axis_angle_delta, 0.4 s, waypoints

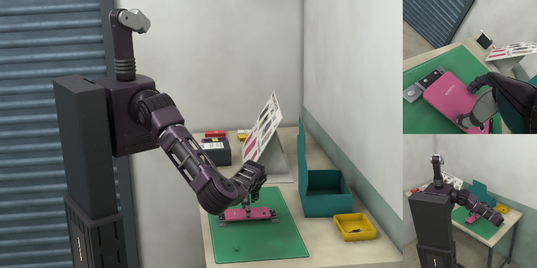R 365 -168 836, 1 0 -100, 46 89 1, 52, tips 12 6 104, 19 71 106, 5 71 105, -9 34 55, -18 33 50. Base. Camera -600 -1615 1681, 46 83 -31, 86 -50 -5

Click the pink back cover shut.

position: -0.1 -0.2 0.7; rotation: -0.33 0.93 0.14 0.6; thumb: 0.0 0.1 0.0; index: 0.1 0.1 -0.1; middle: 0.0 0.1 0.0; ring: 0.0 0.0 0.0; little: 0.0 0.0 0.0
base: 0.0 0.0 0.0
